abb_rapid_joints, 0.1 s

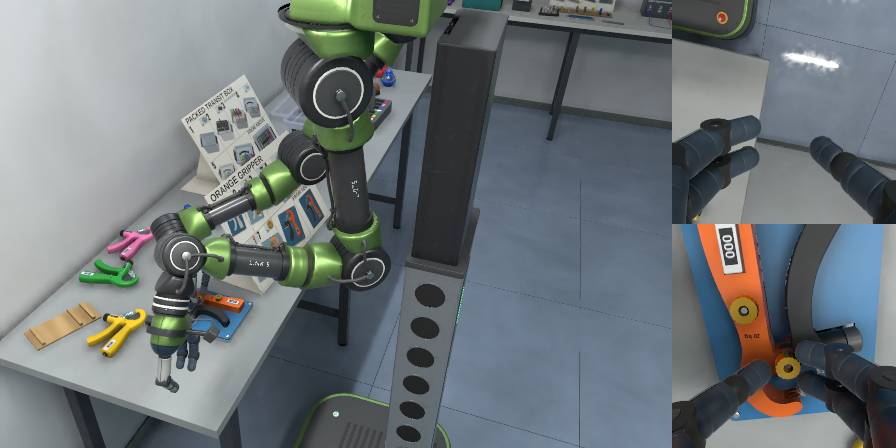R joints -47 29 48 -25 -106 -43, 446 112 54, -1 3 -100, 2 100 3, 17, tips 0 -17 145, 12 16 147, -12 16 147. L joints 39 -17 128 -32 -88 -128, 276 451 198, 0 -2 -100, -11 99 -2, 33, tips 0 26 146, 12 -24 146, -12 -24 146. Torso joints 811. Base. Camera -203 1043 1035, 25 -78 -57, -95 -32 3
T_ROB_R: MoveAbsJ [-47.0,29.2,47.7,-25.1,-106.1,-42.8], vmax, fine, tool0;
T_ROB_R: g_MoveTo 16.7;
T_ROB_R: Set_thumb [0.0,-17.5,145.2];
T_ROB_R: Set_index [11.5,16.2,146.6];
T_ROB_R: Set_middle [-11.5,16.3,146.6];
T_ROB_L: MoveAbsJ [38.7,-17.1,128.4,-32.2,-88.1,-128.3], vmax, fine, tool0;
T_ROB_L: g_MoveTo 32.9;
T_ROB_L: Set_thumb [0.0,26.1,145.9];
T_ROB_L: Set_index [11.5,-23.9,146.3];
T_ROB_L: Set_middle [-11.5,-23.9,146.1];
Set_torso [811.1];
Set_base [0.0,0.0,0.0];

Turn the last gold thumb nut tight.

T_ROB_R: MoveAbsJ [-49.5,22.0,59.1,-37.1,-92.7,-71.8], vmax, fine, tool0;
T_ROB_R: Set_thumb [0.0,-17.1,145.1];
T_ROB_R: Set_index [11.5,16.1,146.5];
T_ROB_R: Set_middle [-11.5,16.1,146.6];
T_ROB_L: g_MoveTo 32.5;
T_ROB_L: Set_thumb [0.0,25.9,145.8];
T_ROB_L: Set_index [11.5,-24.0,146.3];
T_ROB_L: Set_middle [-11.5,-24.0,146.0];
Set_base [0.1,-0.1,0.0];
